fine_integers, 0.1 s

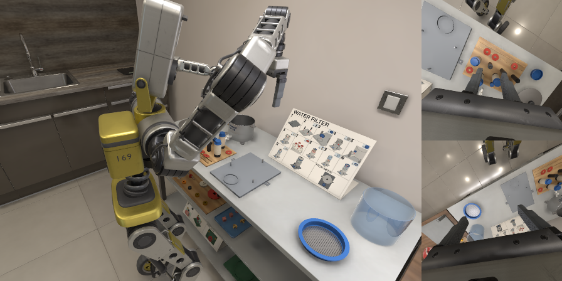R 363 -176 515, 0 0 -100, 0 100 0, 110. L 384 280 254, -19 -10 -98, -49 87 0, 40. Base. Camera -68 -728 767, 36 77 -53, 92 -40 3
36320,-17605,51489,28,31403,23,11000,38377,28003,25427,7367,-28363,756,4026,0,0,0

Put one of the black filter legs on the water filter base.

36314,-17631,51477,31,31408,22,11000,38914,28679,19609,8501,-27714,1067,4026,7,1,-2
